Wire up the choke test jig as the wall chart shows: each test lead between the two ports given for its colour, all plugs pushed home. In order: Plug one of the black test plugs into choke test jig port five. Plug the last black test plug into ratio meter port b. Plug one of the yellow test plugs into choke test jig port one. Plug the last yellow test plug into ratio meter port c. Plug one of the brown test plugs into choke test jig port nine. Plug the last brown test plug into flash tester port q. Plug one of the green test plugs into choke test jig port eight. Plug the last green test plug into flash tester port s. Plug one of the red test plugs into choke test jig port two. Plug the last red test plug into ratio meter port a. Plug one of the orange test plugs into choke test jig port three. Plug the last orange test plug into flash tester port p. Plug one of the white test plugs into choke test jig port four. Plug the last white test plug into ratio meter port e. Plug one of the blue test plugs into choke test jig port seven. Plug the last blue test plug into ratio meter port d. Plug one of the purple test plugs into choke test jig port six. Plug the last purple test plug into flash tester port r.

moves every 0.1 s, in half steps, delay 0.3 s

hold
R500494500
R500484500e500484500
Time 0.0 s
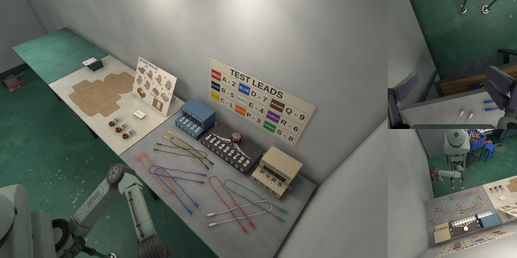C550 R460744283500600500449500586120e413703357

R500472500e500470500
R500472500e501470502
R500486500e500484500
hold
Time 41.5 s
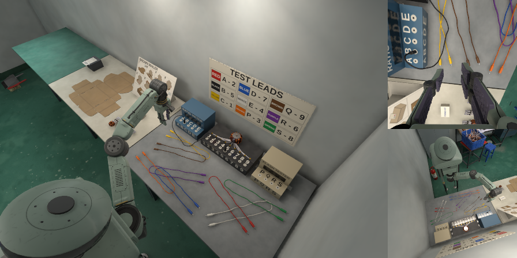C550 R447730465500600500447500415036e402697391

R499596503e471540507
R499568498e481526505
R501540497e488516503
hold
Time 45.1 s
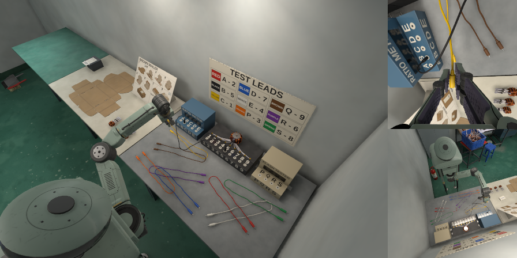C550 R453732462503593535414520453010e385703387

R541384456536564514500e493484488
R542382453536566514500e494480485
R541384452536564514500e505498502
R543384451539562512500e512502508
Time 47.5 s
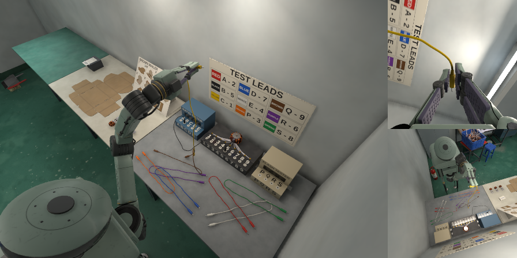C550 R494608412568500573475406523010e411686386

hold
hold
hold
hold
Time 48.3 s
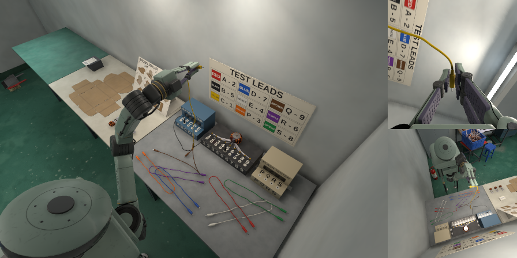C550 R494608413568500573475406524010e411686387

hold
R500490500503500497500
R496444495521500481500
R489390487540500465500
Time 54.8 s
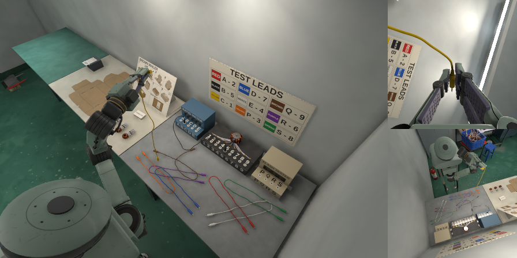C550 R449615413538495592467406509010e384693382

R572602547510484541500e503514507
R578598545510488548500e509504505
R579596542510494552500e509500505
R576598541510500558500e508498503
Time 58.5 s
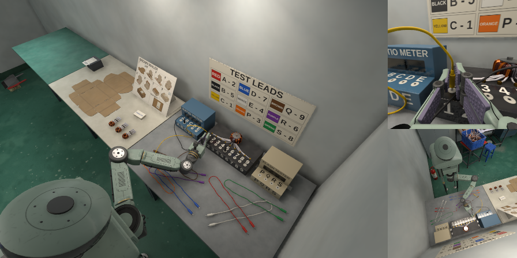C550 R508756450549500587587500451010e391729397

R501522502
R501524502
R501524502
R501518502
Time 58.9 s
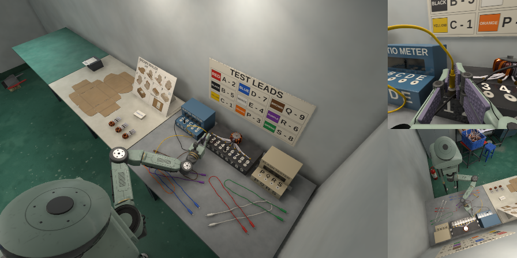C550 R508757450549499587587500451010e391730398

hold
hold
R501508502494500502510
R501500502494500502511
R501494502
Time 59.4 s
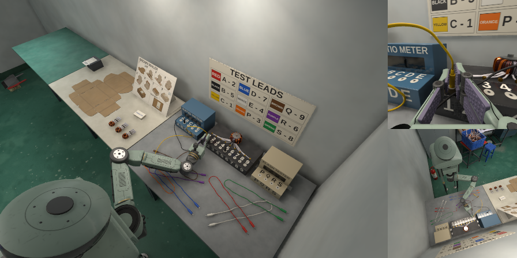C550 R508758450549498587587500451010e392732398

hold
R500498500
R499498496
R487494477
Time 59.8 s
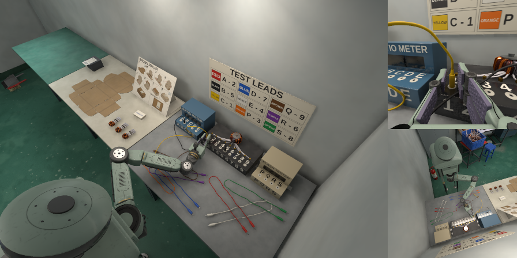C550 R508758450549501587587500451022e391730398

R473488453
R463480433491498506500
R457472424480496514500e471428475
R455468425473494525500
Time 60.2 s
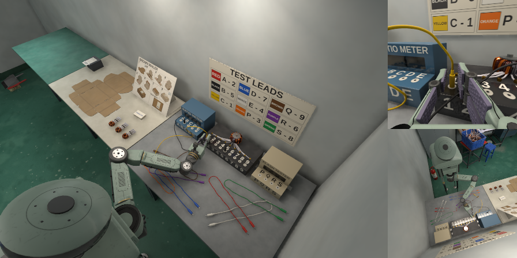C550 R507758450549501587587500451022e390730397

R457466429473492534514e485410467
R460456436474488538500e491442478
R458450448476484537500e499464487
R436458469470476538500e500472489
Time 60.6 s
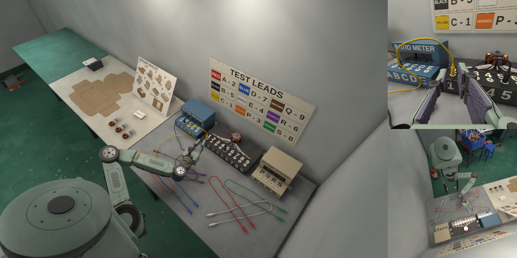C550 R498752433546516587588503453022e384717392

R410478490462466534500e493470483
R387502504448458531500
R376522506435456526500
R371530506426460514500
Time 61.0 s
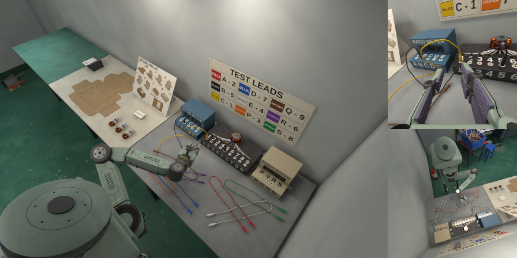C550 R487743423528543586590519461036e382707388

R371532506423464502500e437522467
R369530506426472493500e428534460
R373530505432482486500e428536453
R384538505443490486500e436530452
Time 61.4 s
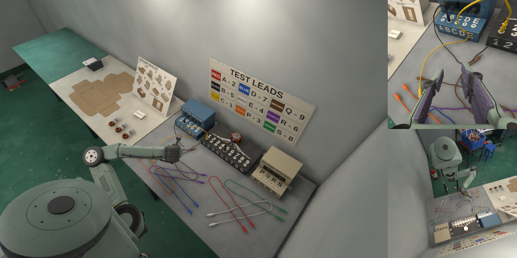C550 R462746423495579561595522479036e375706383

R402544507457498489500e451534463
R438546505472504494500e472536483
R471542503484504498500e488530496
R491524499494502500500e496516501
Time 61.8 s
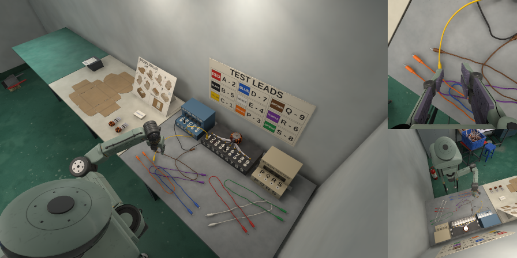C550 R435753424497599514599506485036e359713373

R497508499e497504499
R500500500
R500500500500500500500
R501504502500498500486
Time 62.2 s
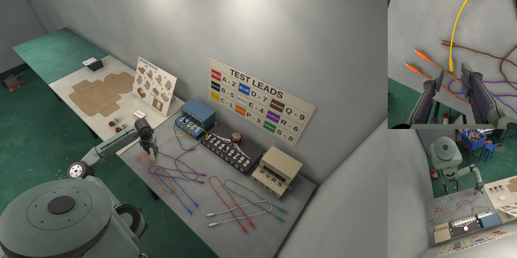C550 R426762425500600500598500483036e356719371

R501524513500490500500
R500546522500484500500
R499552520500488500500
R499548509500494500500e499516503
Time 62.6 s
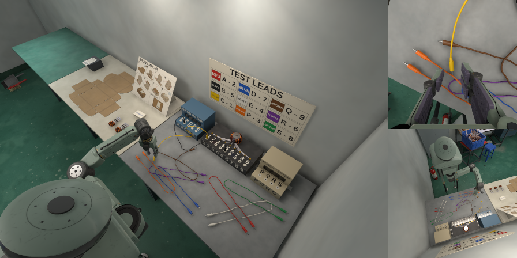C550 R426762425500600500599500483034e356719371

R499534503
R498518501502498499495
R500508500
hold
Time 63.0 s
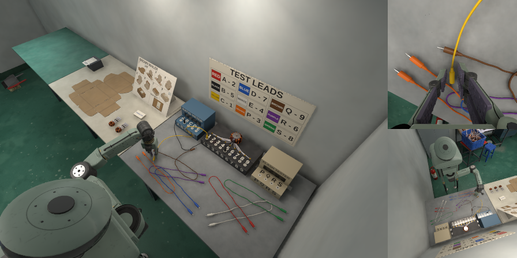C550 R426772428500600499600500491022e356724373

R500500500
R500500500500500500483
hold
hold
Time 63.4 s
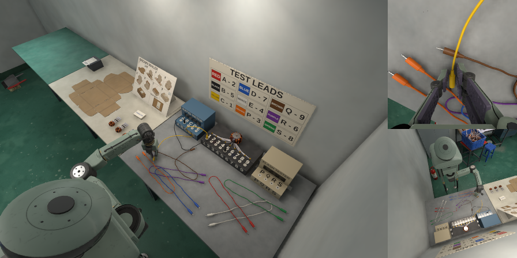C550 R426774428500600500600500492017e355725372

hold
hold
hold
hold
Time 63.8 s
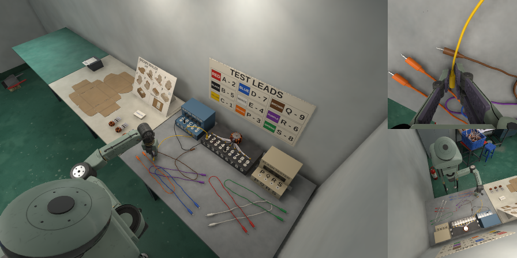C550 R426774428500600500600500492011e355725372

hold
R500474500
R500444500
R503414503e514454503
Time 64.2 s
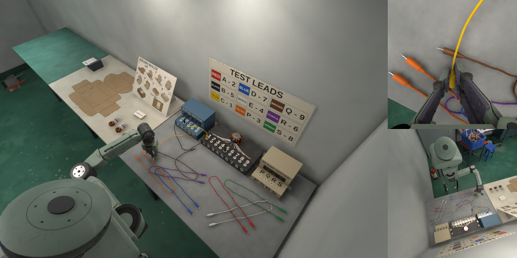C550 R426774428500600500600500492010e355725372

R510394509e524440508
R528392528507498502500e537440518
R549408547519494499500e546448525
R560434560542486498500e533456513
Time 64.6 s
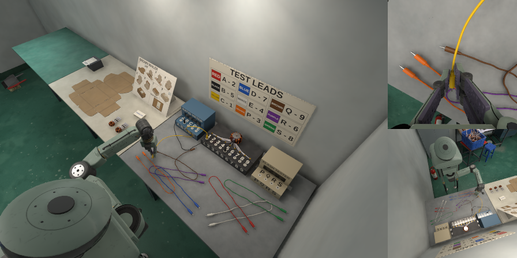C550 R426766428501600500600499492010e357720372

R561462562563480501500e514466497
R555474558574478503500
R551478553577480504500e509498507
R548480550578486506500e516508518
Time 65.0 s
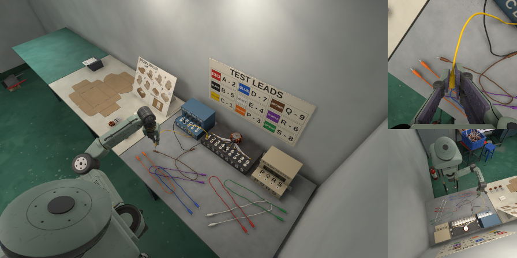C550 R435744438500599515600500498010e365708376

R548480552578490508500e526522533
R548478550579494510500e531520535
R552476550579502510500
R557474553576514509500
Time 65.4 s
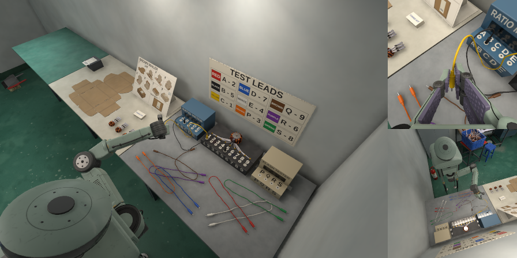C550 R444739448492581558599501512010e368705378

R562472555571526506500
R572474562554544500500e497526508
R583482568535560497500e478536498
R579518564518570497500e460558492
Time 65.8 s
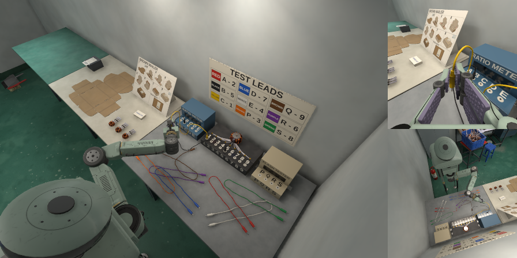C550 R457733461488529595599500512010e376708384

R565560550506570500500
R535592529503552501500
R511602506500530500500
R501586497
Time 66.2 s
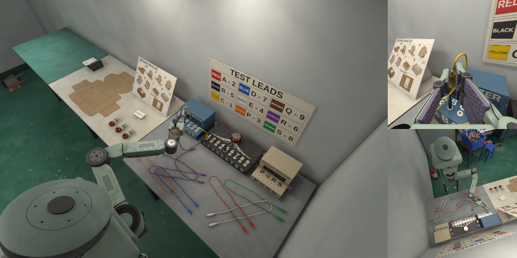C550 R473731475525501597597500475010e373716386

R500558496
R501530497
hold
hold
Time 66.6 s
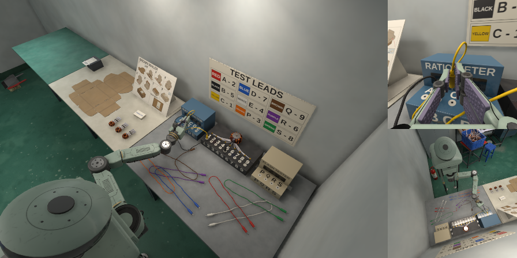C550 R477749479548500587587500452010e368734385

hold
R499502498
R496504495
R496506495
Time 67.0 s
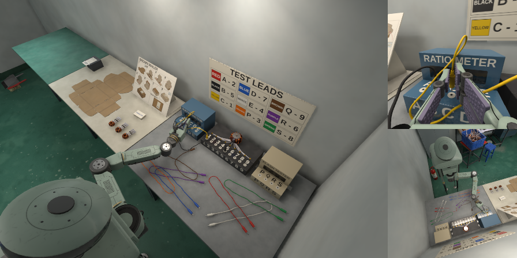C550 R478753478549501587587500451010e368737385

R497506499
R500506500
R500508500
R500508500
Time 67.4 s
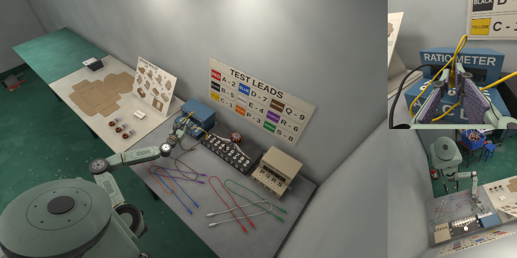C550 R477753478549501587587500451010e367737385

R501506502
R501506504
R502508506
R502512506
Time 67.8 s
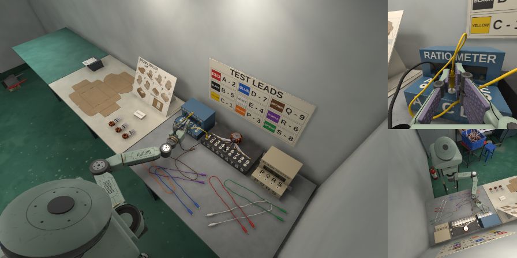C550 R477755478549501587587500451010e367739385

R501512502
R501516502
R501518502
R501518502
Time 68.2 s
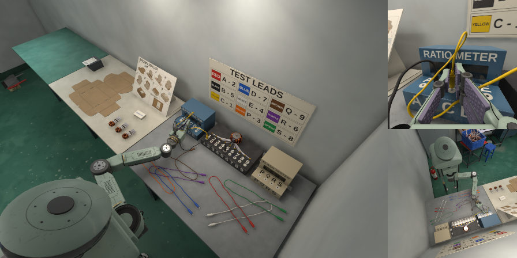C550 R477756478549500587587500451010e368740385

R501522502
R501524502
R501528502
hold
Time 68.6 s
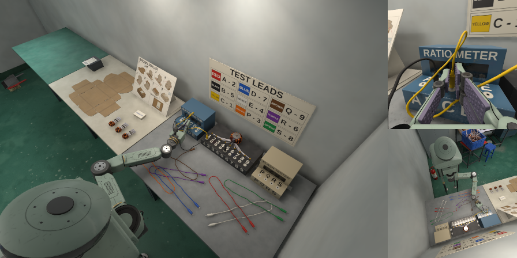C550 R477756478549499587587500451010e368742385

R501504504496500501500
hold
R501504502
hold
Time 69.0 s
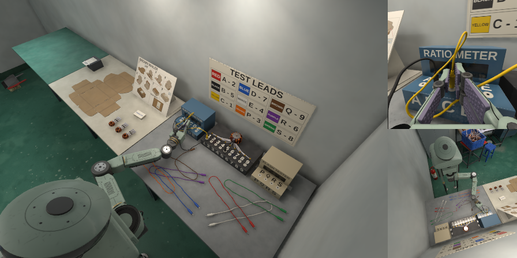C550 R477757478548498587587500452010e368744385

hold
hold
R501508502496500501500
R503512501
R503516503
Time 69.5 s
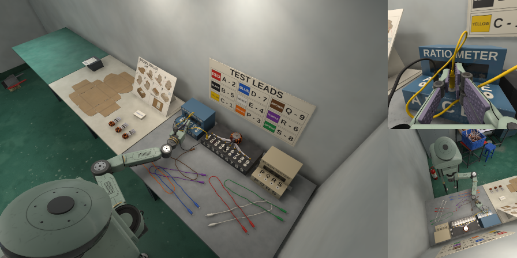C550 R477756478549499587587500451010e368742385

R504518505
R504520505
R503520503
R503520503
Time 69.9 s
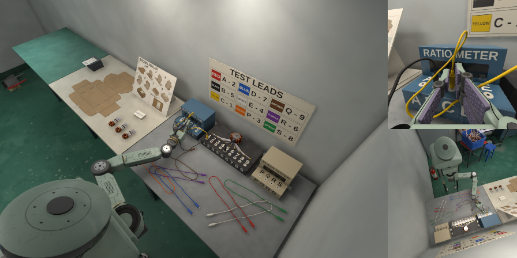C550 R477757478548500588588500452010e368742385

R503522501
R503524501496502501500
hold
hold
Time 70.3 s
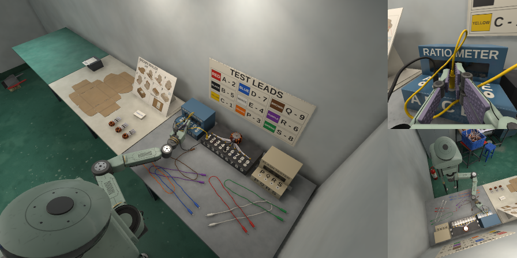C550 R477757479548499588588500452010e368743385

R503508501496500501510
R503500501496500501512
hold
R502494499
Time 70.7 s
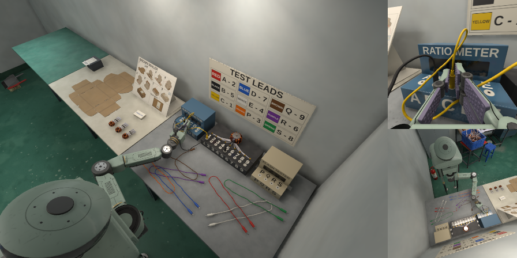C550 R477758479549499587587500451010e368743385

hold
R499500496
R487496477
R473488455498498501500
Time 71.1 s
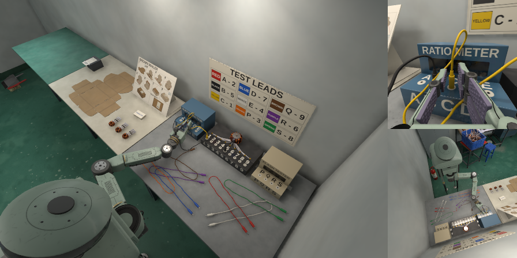C550 R478758479549501587587500451022e368741385

R463480439489486504500
R461478438477470511500
R468484452463456515500
R477492470450448515500
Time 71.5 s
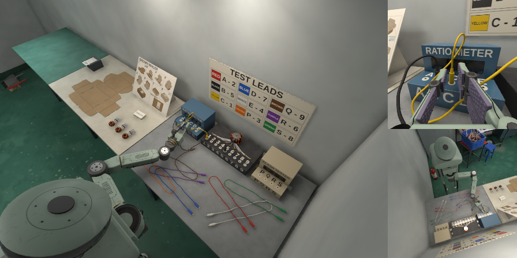C550 R474756472547503588588499453022e365740382

R485498478442444512500
R487494477440440506514e588458543
R489494477440440500500e583498547
R489498477438440494500e583502542
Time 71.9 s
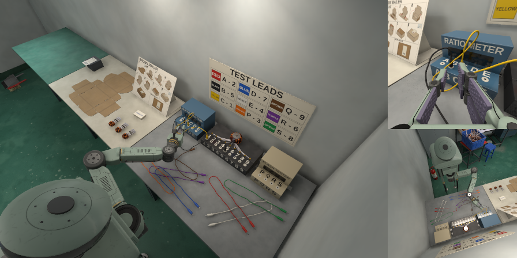C550 R467753463516533593599499484022e370716383

R490496476441438487500e578498534
R492494475445436481500e571500528
R491494478449436475500e557500520
R492492480454436471500e542488509
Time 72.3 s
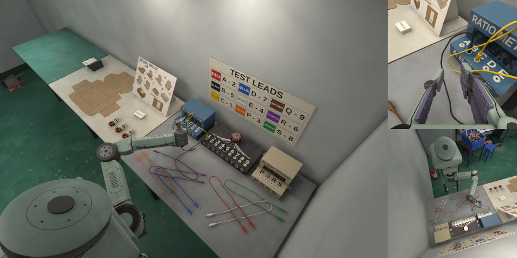C550 R464752459481570569596500527036e387711392

R493490481462434468500e526494505
R495488481467432466500e510488498
R493490483475430465500e491490495
R494486485483426464500e476502494
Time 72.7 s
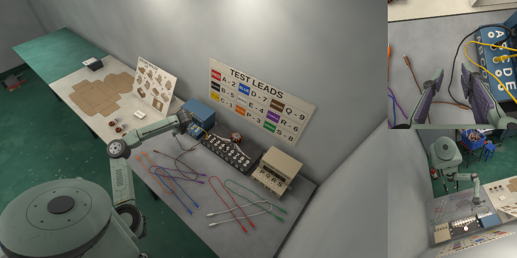C550 R463751454474593528573500569036e399710396

R495486487491426471500e472508494
R494484490496422478500e474502493
R494480490497418488500e479490489
R493480492500418496500e490482491
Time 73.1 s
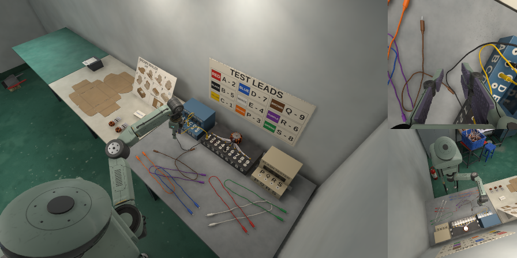C550 R461748450493600502528500596036e398709395

R489482494500416500500e491480488
R484488493500418500500e489482489
R480492493500416500500e484480487
R478496494500418500500
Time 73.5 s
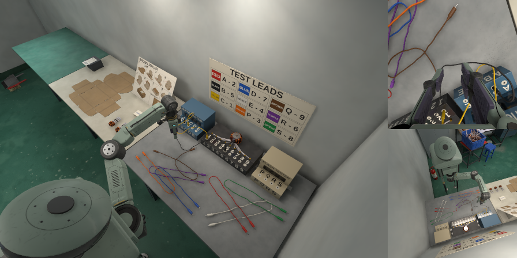C550 R460744448500600500468500595036e393707393

R478498494500418500500
R476498494500416500500
R476500494500416500500
R476502494500416500500
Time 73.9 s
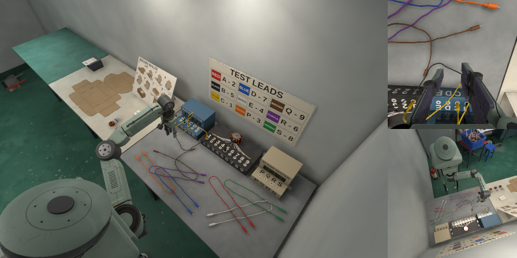C550 R456742447500600500419500558036e390704390

R476504494500418500500
R474504493500416500500e482480481
R474504493500418500500e483478479
R472506494500416500500e478500487
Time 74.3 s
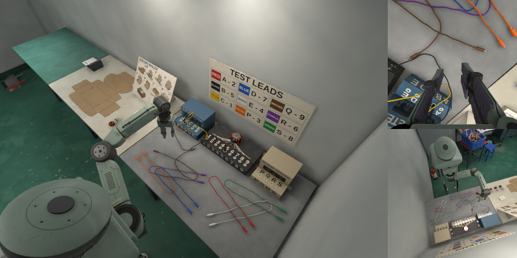C550 R451743445500600500400500499036e385702387

R469506493500416500500e475510491
R465508492500420500500e471508488
R451514489500428500500e461506479
R436524484500440500500e451506468
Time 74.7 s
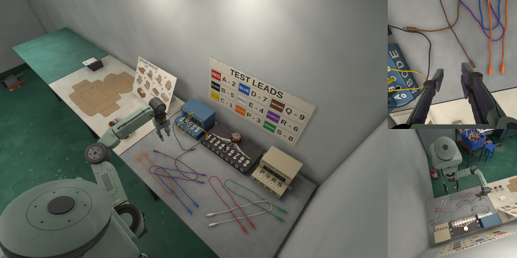C550 R445744444500600500420500441036e381700384

R429546483498464501500e443516464
R434568485e444528468
R460566490
R483554496500500500500
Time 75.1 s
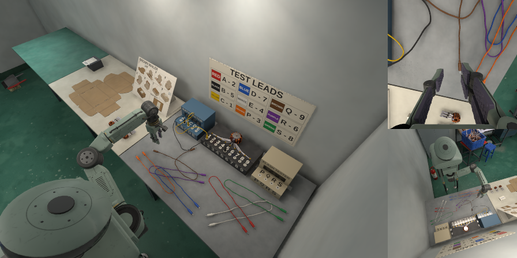C550 R433748441499600500457500410036e372701379

R499530498
hold
R500500500
hold
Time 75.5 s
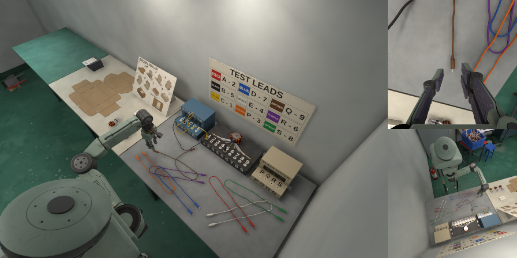C550 R426760439499600500459499409036e364707375

R502502499500500500486
R512522493
R522544489500498500500
R520554490
R510550494e497516503
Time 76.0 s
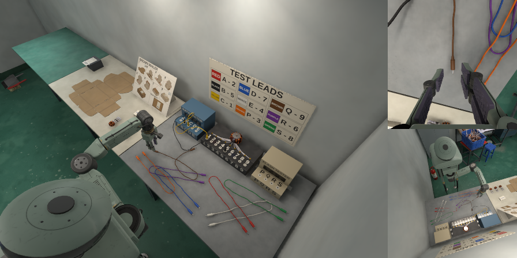C550 R426762439499600500459500409035e364708375

R503534497
R500520500501500497495
R500510500
R500504500500500500500
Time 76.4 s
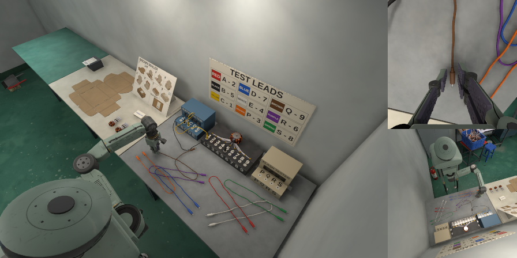C550 R429773437499600500460499408022e363712376

hold
R501500502500500500483
hold
hold
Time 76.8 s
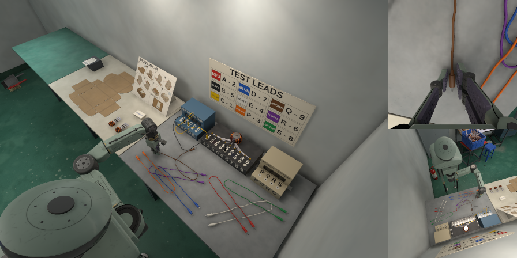C550 R429774437500600500460500408017e363713376

hold
hold
hold
hold
